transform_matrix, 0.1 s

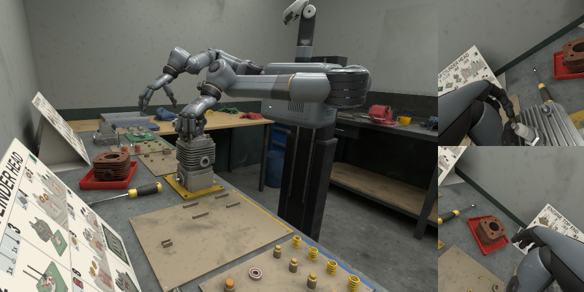R 527 -330 232, -2 0 -100, 99 -10 -3, 96, tips 17 -21 118, 30 113 120, 6 114 121, -19 114 117. L 578 -16 179, 0 0 -100, -99 -13 0, 0, tips 17 -36 106, 25 -56 108, 6 -44 71, -13 -40 63. Base. Camera 977 583 379, -62 -73 -29, -77 64 4
right matrix: 0.101 0.995 -0.025 0.527 0.995 -0.101 0.003 -0.330 0.001 -0.025 -1.000 0.232; gripper: 0.096; thumb: 0.017 -0.021 0.118; index: 0.030 0.113 0.120; middle: 0.006 0.114 0.121; ring: -0.019 0.114 0.117
left matrix: 0.125 -0.992 -0.002 0.578 -0.992 -0.125 0.001 -0.016 -0.001 0.002 -1.000 0.179; gripper: 0.000; thumb: 0.017 -0.036 0.106; index: 0.025 -0.056 0.108; middle: 0.006 -0.044 0.071; ring: -0.013 -0.040 0.063
base: 0.000 0.000 0.000

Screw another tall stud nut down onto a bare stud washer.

right matrix: 0.101 0.995 -0.025 0.526 0.995 -0.101 0.003 -0.330 0.000 -0.025 -1.000 0.232; thumb: 0.017 -0.020 0.118; middle: 0.006 0.115 0.121; ring: -0.018 0.114 0.117
left matrix: -0.005 -1.000 -0.003 0.579 -1.000 0.005 0.001 -0.016 -0.001 0.003 -1.000 0.178; thumb: 0.019 -0.043 0.103; index: 0.024 -0.047 0.103; middle: 0.006 -0.044 0.069; ring: -0.013 -0.040 0.061
